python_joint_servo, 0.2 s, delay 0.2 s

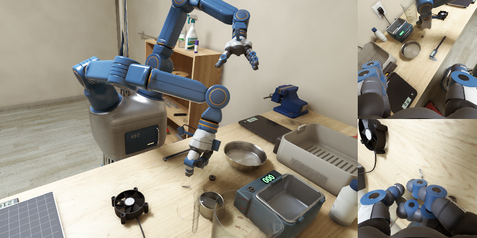R joints -6 75 42 47 95 -91 109, 648 -59 67, 18 -43 -89, -35 81 -46, 0, tips 0 -34 116, 15 -8 109, -15 -19 88. L joints 17 -3 -6 105 32 57 -7, 444 288 303, 53 -52 -67, -78 -62 -14, 115, tips 0 72 116, 15 -71 117, -15 -71 117. Torso joints 152. Camera 1033 -416 495, -72 53 -46, 57 82 6
right.servo_j([-0.100, 1.303, 0.724, 0.816, 1.653, -1.590, 1.896])
right.gripper.move(0.000)
right.move_thumb(0.000, -0.034, 0.116)
right.move_index(0.015, -0.008, 0.109)
right.move_middle(-0.015, -0.019, 0.088)
left.servo_j([0.289, -0.059, -0.111, 1.836, 0.550, 0.993, -0.116])
left.gripper.move(0.115)
left.move_thumb(0.000, 0.072, 0.116)
left.move_index(0.015, -0.071, 0.117)
left.move_middle(-0.015, -0.071, 0.117)
torso.move(0.152)

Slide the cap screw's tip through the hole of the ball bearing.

right.servo_j([-0.128, 1.369, 0.706, 0.722, 1.647, -1.597, 1.912])
right.move_middle(-0.015, -0.019, 0.089)
left.servo_j([0.289, -0.057, -0.111, 1.835, 0.551, 0.994, -0.117])
